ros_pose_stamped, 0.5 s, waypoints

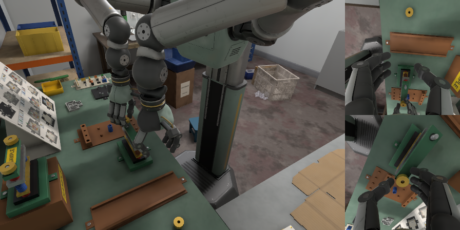R 468 -16 140, 4 1 -100, 90 44 4, 35, tips 0 -28 145, 23 25 146, 0 25 147, -23 25 146. L 498 220 183, -4 1 -100, 98 -21 -4, 52, tips 0 36 145, 23 -34 146, 0 -34 147, -23 -34 146. Base. Camera 750 564 600, -54 -61 -58, -75 66 0
right_pose: {position: {x: 0.4682, y: -0.0161, z: 0.1400}, orientation: {x: 0.531, y: 0.847, z: 0.014, w: 0.014}}
right_gripper: {position: 0.0354}
right_thumb: {thumb_x: 0.0000, thumb_y: -0.0277, thumb_z: 0.1449}
right_index: {index_x: 0.0230, index_y: 0.0253, index_z: 0.1465}
right_middle: {middle_x: 0.0000, middle_y: 0.0254, middle_z: 0.1470}
right_ring: {ring_x: -0.0230, ring_y: 0.0251, ring_z: 0.1464}
left_pose: {position: {x: 0.4983, y: 0.2203, z: 0.1826}, orientation: {x: -0.778, y: -0.628, z: 0.010, w: 0.017}}
left_gripper: {position: 0.0523}
left_thumb: {thumb_x: 0.0000, thumb_y: 0.0358, thumb_z: 0.1451}
left_index: {index_x: 0.0230, index_y: -0.0342, index_z: 0.1463}
left_middle: {middle_x: 0.0000, middle_y: -0.0341, middle_z: 0.1465}
left_ring: {ring_x: -0.0230, ring_y: -0.0337, ring_z: 0.1461}
base: {forward: 0.0000, left: 0.0000, turn_left: 0.000}

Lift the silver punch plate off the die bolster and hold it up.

right_pose: {position: {x: 0.4691, y: -0.0151, z: 0.1405}, orientation: {x: 0.622, y: 0.783, z: 0.016, w: 0.016}}
right_gripper: {position: 0.0115}
right_thumb: {thumb_x: 0.0000, thumb_y: -0.0240, thumb_z: 0.1440}
right_index: {index_x: 0.0230, index_y: 0.0161, index_z: 0.1465}
right_middle: {middle_x: 0.0000, middle_y: 0.0201, middle_z: 0.1462}
right_ring: {ring_x: -0.0230, ring_y: 0.0176, ring_z: 0.1464}
left_pose: {position: {x: 0.4987, y: 0.2202, z: 0.1823}, orientation: {x: -0.777, y: -0.630, z: 0.010, w: 0.017}}
left_thumb: {thumb_x: 0.0000, thumb_y: 0.0362, thumb_z: 0.1451}
left_index: {index_x: 0.0230, index_y: -0.0346, index_z: 0.1463}
left_middle: {middle_x: 0.0000, middle_y: -0.0337, middle_z: 0.1466}
left_ring: {ring_x: -0.0230, ring_y: -0.0340, ring_z: 0.1461}
base: {forward: -0.0006, left: -0.0001, turn_left: 0.000}
